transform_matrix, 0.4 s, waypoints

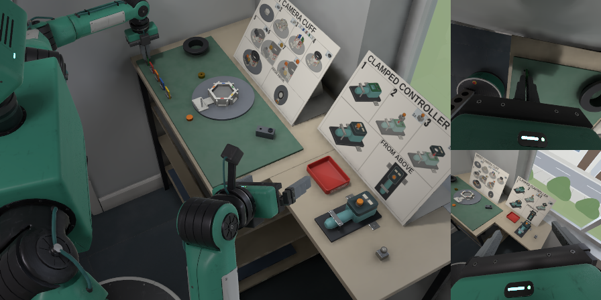R 498 -174 1315, 70 54 -48, 72 -56 42, 110. L 331 806 905, 0 0 -100, 98 21 0, 4. Base. Camera 310 -667 2023, 13 64 -76, 97 -25 -4
right matrix: 0.040 0.715 0.698 0.498 0.633 -0.558 0.536 -0.174 0.773 0.420 -0.475 1.315; gripper: 0.110
left matrix: -0.213 0.977 -0.003 0.331 0.977 0.213 -0.001 0.806 0.000 -0.003 -1.000 0.905; gripper: 0.004
base: 0.000 0.000 0.000

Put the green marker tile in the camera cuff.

right matrix: 0.040 0.715 0.697 0.498 0.632 -0.559 0.537 -0.174 0.774 0.419 -0.475 1.315
left matrix: -0.108 0.994 0.000 0.337 0.994 0.108 0.000 0.801 0.000 0.000 -1.000 0.933; gripper: 0.000
